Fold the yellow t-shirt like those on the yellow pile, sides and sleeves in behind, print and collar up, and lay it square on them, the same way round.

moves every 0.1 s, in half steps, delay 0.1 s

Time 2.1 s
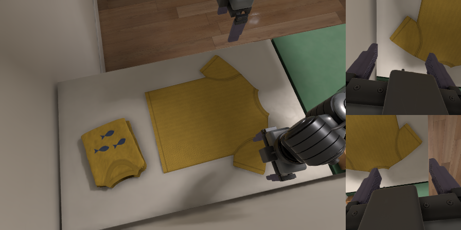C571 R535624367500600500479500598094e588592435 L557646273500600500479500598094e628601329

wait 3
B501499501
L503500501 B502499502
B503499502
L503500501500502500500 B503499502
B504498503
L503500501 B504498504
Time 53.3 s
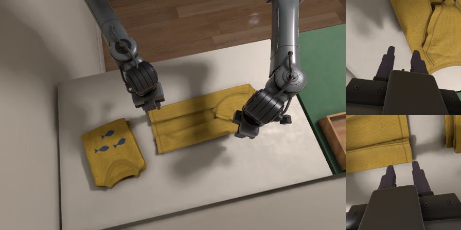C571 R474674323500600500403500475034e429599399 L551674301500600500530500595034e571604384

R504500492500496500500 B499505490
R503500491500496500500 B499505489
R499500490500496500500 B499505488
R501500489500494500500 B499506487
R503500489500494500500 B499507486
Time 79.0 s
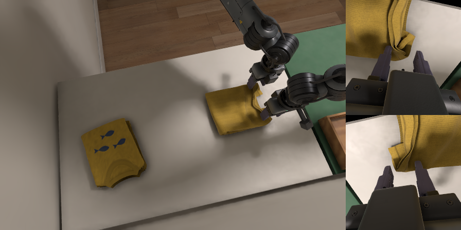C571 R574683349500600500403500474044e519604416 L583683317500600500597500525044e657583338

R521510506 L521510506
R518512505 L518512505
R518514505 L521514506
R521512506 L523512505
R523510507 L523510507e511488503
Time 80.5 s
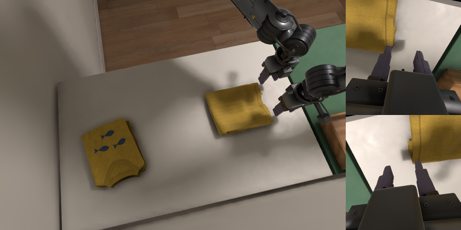C571 R583677351500600500403500474044e522604415 L591677319500600500597500525044e666575338

R450476487501500496500 L448478487501500496500
R438482484501500496500 L436482485502500493500
R431490482503500495500 L431488482502500493500
R425496482502500493503 L427494481503500495500
R421496481502500493500 L421498477502500493500
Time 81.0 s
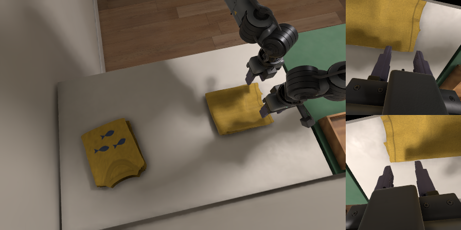C571 R567672347505600502403505474044e521605423 L576672315505600501597495525044e651587347

R412496482503500495504 L413498477502500493503
R412498480500500494500 L411498476502500493500
R414498481500500494500 L415498477502500493504
R421500483503500495500 L422498479500500494500
R431500482503500495500 L431498480500500494500
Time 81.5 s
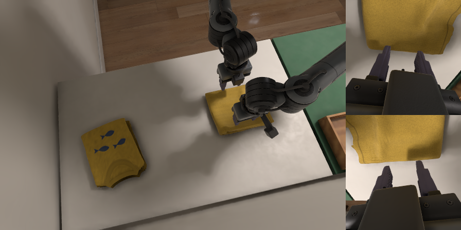C571 R543671342511599503404512474048e526604428 L552671309511599504596489525048e625600347

R442504483501500496500 L442504483502500493500
R450508487501500496500 L450508487503500495500
R459514490501500496500 L459514490501500496500
R468520491501500497500 L468520491
R477524493 L479524494
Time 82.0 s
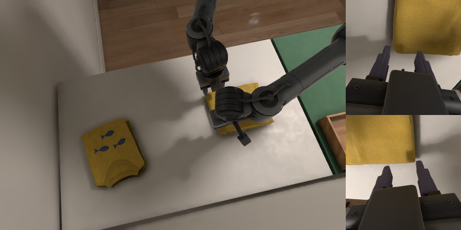C571 R529673339516599504405517474048e530604423 L538673305516599505595483525048e608604339

R486522496 L488524495500500500500
R494514500 L496516499
hold
L500500500
hold
hold
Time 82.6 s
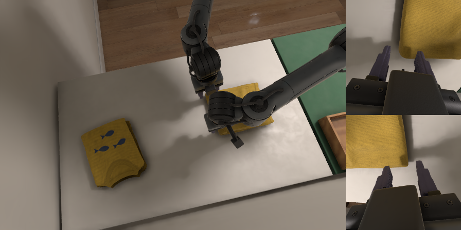C571 R526677338516599505405517475048e527604421 L535678305517599504595483525048e606604334

hold
R500508500500500500496 L500506500500500500496
R500522500 L497518499
R500530500 L495522497
R500532500 L497522497
R502532499 L500526500
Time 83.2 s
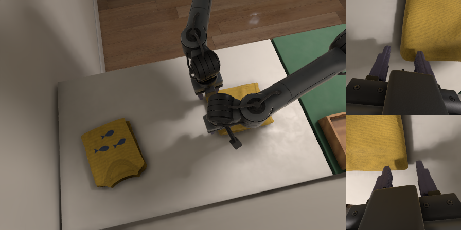C571 R526681338516599505405517475048e525604420 L535681304517598504595483525046e605605331

R503530501 L503530501
R503524501 L504526501
R503514501 L502510499
R503508501
R502504499 L498500501
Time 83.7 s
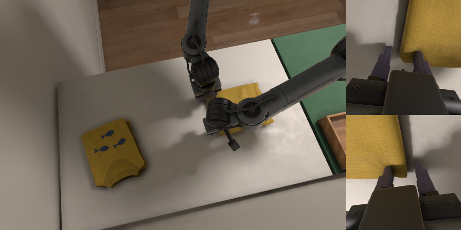C571 R527688338516599505405517475044e521604419 L535687304517598504595483525044e605604328

R502504499 L501504502
R503504501 L503506501
R501506502 L503506501
R501506502 L500506500
R500506500 L500508500
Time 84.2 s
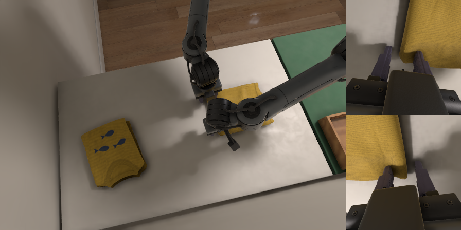C571 R527690338516599505405517475044e521604419 L535687304517599504595483525044e605604327

R502506499
R503506501 L503504501
R505508503 L504502501
R509506501499500498494 L509502501500500500494
R511506503 L509500501
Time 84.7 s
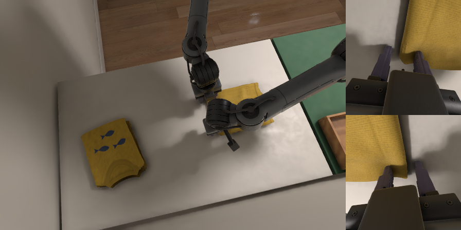C571 R527690338516599504405516475044e520604419 L536689305517599504595483525044e605604327

R512504505501500497488 L509500501500500500488
R514504504 L509500501
R511504503500500500486 L509500503500500500482
R505502503 L505498503
R505504503500500500492 L504500501500500500492
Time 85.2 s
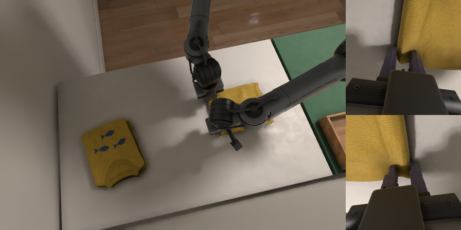C571 R530690339517599505405517475026e521604419 L538689305517599504595483525026e607604328

R508504504 L504502501
R508504504500500500493 L507504502500500500494
R510506505 L508504504
R508508506500500500493 L507504502500500500493
R506506505502500499493 L505504503500500500493
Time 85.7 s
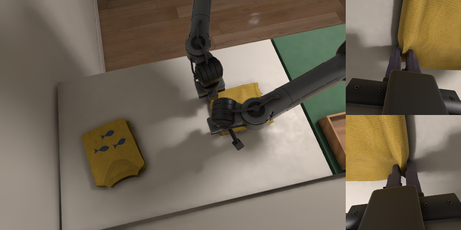C571 R531690339517599504405517474014e521604420 L539689305516599504595483525014e609604328

R504508507502500499495 L505506503
R504510505500500500495
R504508507
hold
L503506503
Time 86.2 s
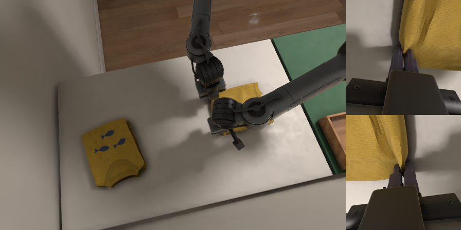C571 R531689339517599504405517474009e521604420 L539689305516599504595483525008e609604328

R502508506
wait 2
R500508506
R500506506
hold
L503506503
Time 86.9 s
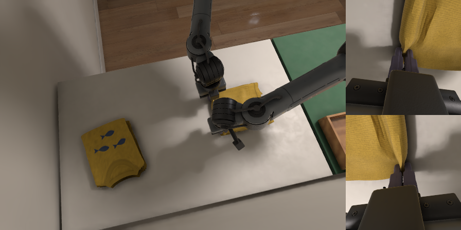C571 R531689339517599504405517474007e522604420 L539689305516599504595483525008e609604328

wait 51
R501506504e482500491
Re465500484
Re459498482
Re455496479
Re452494475
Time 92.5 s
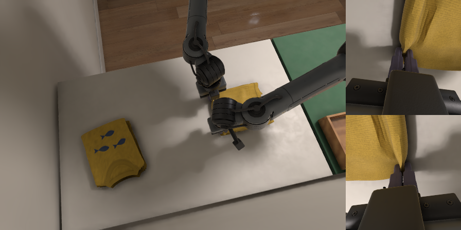C571 R531689339516599504405517474007e516604418 L539689305516599504595483525008e609604328

Re452494473
Re449490472
Re448488468
Re447484466
Re449482466
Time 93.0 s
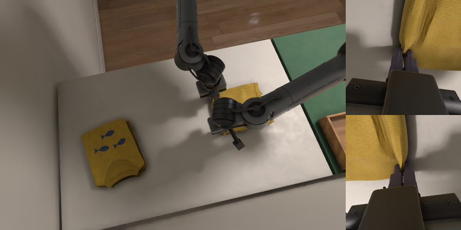C571 R531689339516599504405517474007e502602411 L539689305516599504595483525008e609604328

Re451478463
Re452476461
Re454474460
Re458472459
Re461470456
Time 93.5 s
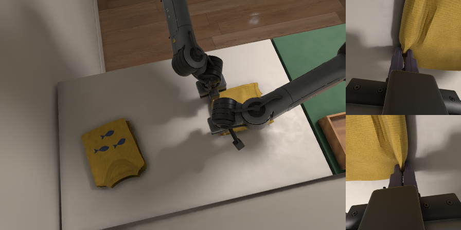C571 R531689339516599504405517474007e489596401 L539689305516599504595483525008e609604328

Re465466455
Re468464453
Re474464452
Re478462450
Re482460449
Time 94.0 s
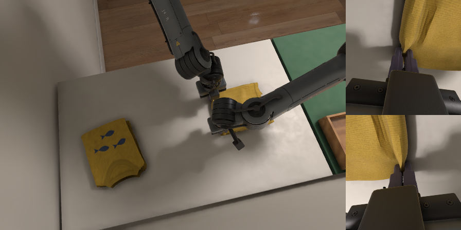C571 R531689339517599504405517474007e479587389 L539689305516599504595483525008e609604328

Re487458447
R500504506503502501500e493466458
R500498506503504501500e499482477 L505500503500502500500
R502492506503504501500 L507494502500504500500
R503486503 L507488502
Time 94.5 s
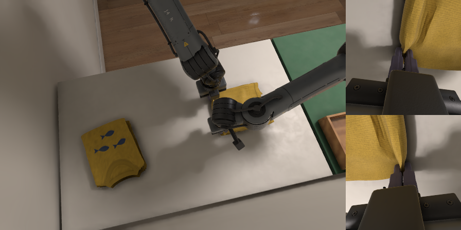C571 R531689339516599504404517476007e475577379 L539689305516599504596483524008e609604328

R503480501501500504500 L505482503501500502500
R503472501500500506500 L503474501499500504500
R506464500498498507500 L504464501498500507500
R504458501498500507500 L504456501499498509500
R504452501499500509500 L504452501497498509500
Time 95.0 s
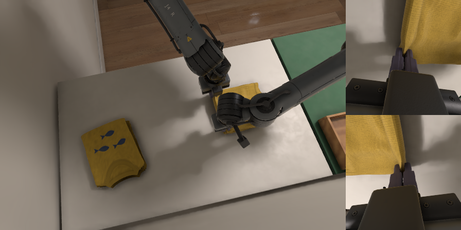C571 R532682340512599504404512476007e474575378 L541682306513599503596487524007e613604332

R502448499497500511500 L504448501497500509500
R504446499497498511500e497478478 L502446499497500511500
R503446501497498511500e500476475 L501446502498498513500
R501446497497500511500e504474472 L500448500497500511500
R499448496498500513500e505466463 L499448498495500512500
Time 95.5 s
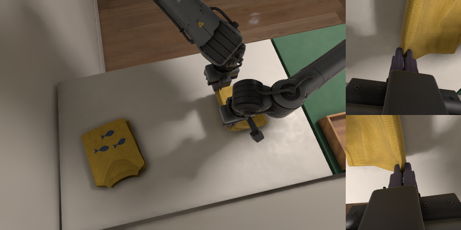C571 R533667340502600501403502475007e472570373 L542667306502600501597498525007e618602343

R495448497498498513500e508454453 L495448497495500512500
R493446498496498514500e508446453 L493446498497498511500
R487446498496500514500e513442454 L489446497498498513500
R486448494498500513500e515440453 L488448495496498514500
R486452494499498515500e519440454 L487452494496500514500
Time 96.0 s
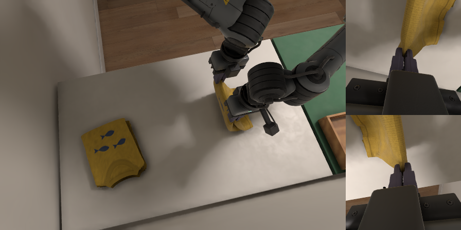C571 R531652339490599497404489475007e474557362 L540652305490600498596510526007e617600355

R486454494498498513500e521440460 L486454494496500514500
R483458493498498513500e520440464 L486458494495498512500
R482462489495496512500e519438469 L484464490495496512500
R477466488495496512500e519440473 L482466489497494511500e498496507
R473468488497494511500e518440477 L480468490497494511500e502498499
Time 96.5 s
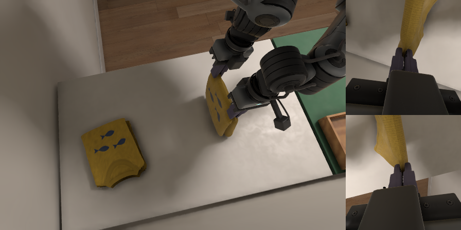C571 R527640337478597494407477473007e479540351 L536640304478597494594523527007e613598363

R474472485497494511500e514450483 L482472489497494509500
R477476486499494509500e510466491 L484476488497494509500
R480482490499494509500 L485480492497494509500
R485488492498494507500 L490486495498494507500
R492492494 L494492495499496503500
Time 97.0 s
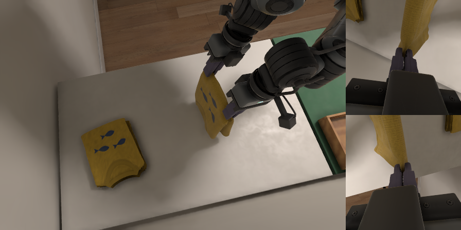C571 R520633333469595490411467469007e481528348 L531633301469595490589532531007e613598363

R495496497499498503500
hold
R501500502 L503502501
hold
hold
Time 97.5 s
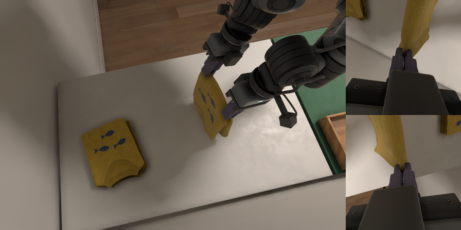C571 R519632333467594489412465467007e481527347 L531632300469594489588533533007e613598362

hold
hold
hold
hold
hold
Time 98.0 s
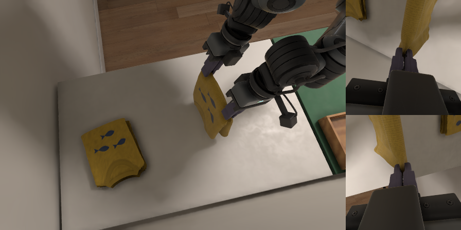C571 R519632333467594489412465467007e481527347 L531632300469594489588533533007e613598362

hold
hold
hold
hold
hold
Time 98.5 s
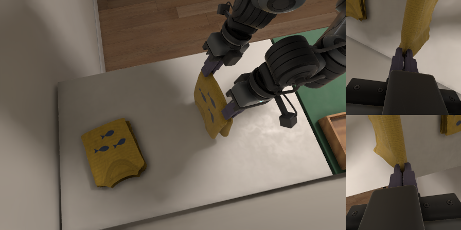C571 R519632333467594489412465467007e481528347 L531632300469594489588533533007e613598362

hold
hold
R495496497498498501500e497486499 L497496499499498503500
R490492495498496501500e496478499 L494492495497496505500
R484492490498494501500e494478502 L491490492499494504500
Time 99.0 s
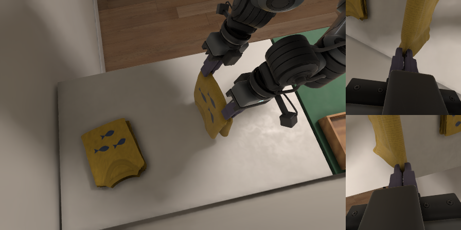C571 R518631332467594488412465467007e481526347 L531631300468594488588535533007e614599361

R481492487499494503500 L489490491499494504500
R477492486499494504500 L486492490499492503500
R478492484499492503500 L487492485499490503500
R471490480497488503500 L482492483499490503500
R463490476497486505500 L476492484499488504500
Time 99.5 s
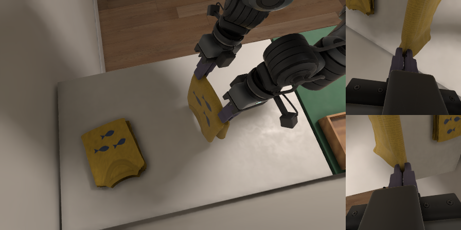C571 R513629329467593484416463461007e479522349 L527629297466593484584538539007e615600356

R457492470499484503500 L474490479499484504500
R451490463499482503500 L471490476499482503500
R442490457497480503500e464474524 L464490472497478503500
R442492456497478503500e464474526 L463490470497476503500
R439490454499476503500e463476529 L463490470499476503500
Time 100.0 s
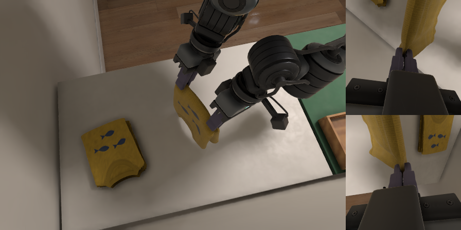C571 R499626319467591477424460448007e470516354 L519627290467591476575541552007e615603339

R439492454499474503500e464478530 L462492472501476502500
R441494452498474501500e467478529 L461494470499476503500
R443498453498476501500 L464496472498478501500
R445498452498478501500 L464498474500478500500
R446500454500476500500e461520536 L463500476501478502500
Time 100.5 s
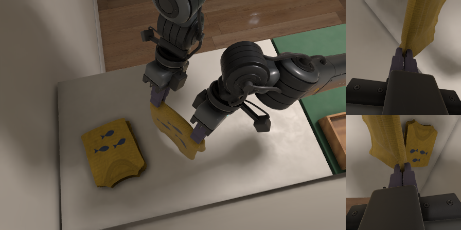C571 R483625306472591469439458433006e461511362 L508625282472591468561543567007e607603319

R444498451500474500500e460528538 L462500474500476500500
R442500449500474500500e473518527 L459498471500476500500
R443500447498476501500e480518523 L457498472500476500500
R446500450498476501500e485520513 L460498473500476500500
R449500453500476500500 L463500476500478500500
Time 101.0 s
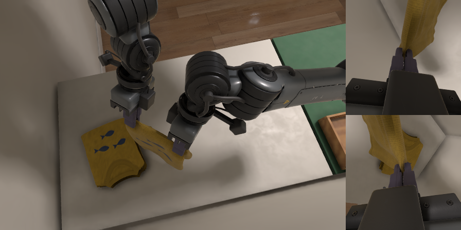C571 R467625292480591463455458421006e453516369 L497625275480591463543542579006e595601307

R454498454500478500500e496516501 L464500478500480500500
R460498460498482501500e497522503 L468500479501482502500e479486486
R464500467498486501500e500518500 L471498482501486502500e467488483
R471502474500488500500 L477500486500488500500
R473498475500490500500 L477498488500490500500
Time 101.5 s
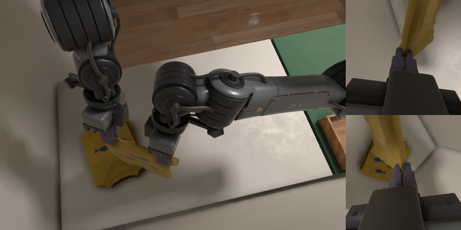C571 R455625281487591460470458415006e452520370 L488625269486591460529542586006e584597301

R479500479500490500500 L482500489500492500500
R481502481500490500500 L482500489500492500500
R481500481498492501500 L484500490500494500500
R484498484499494503500 L485498492500494500500
R488500489501496502500 L488500495
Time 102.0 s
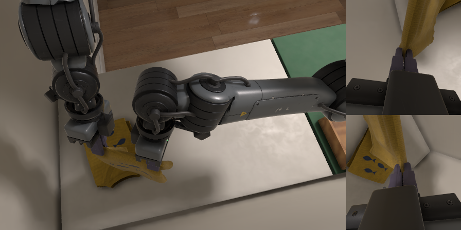C571 R449625275490591459477457412006e454522368 L483625266489591459523542588006e578594298

R491500492 L492498494500498500500
L497500497500498500500
R499500498
hold
hold
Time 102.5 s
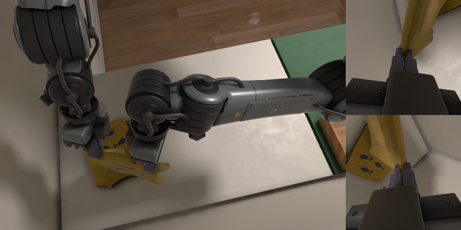C571 R448625274490591459478458412006e455523367 L482625266490591459521542588006e575593298

hold
hold
hold
hold
hold
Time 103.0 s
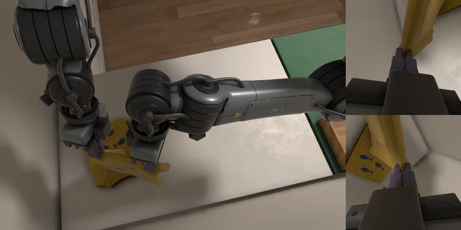C571 R448625274490591459478458412006e455523367 L482625266490591459521542588006e575593298

hold
hold
hold
Re492522513
Re486546521
Re488550523
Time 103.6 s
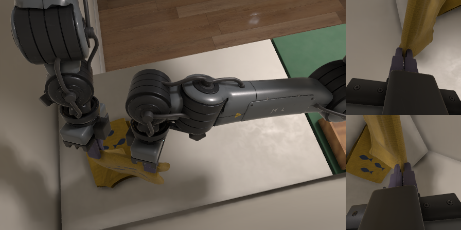C571 R448625274490591459478458412006e455525368 L482625265490591459521542588006e575593298

R498500501500498500500e493548517
Re497550516
Re499550517
Re503550516
Re506550513
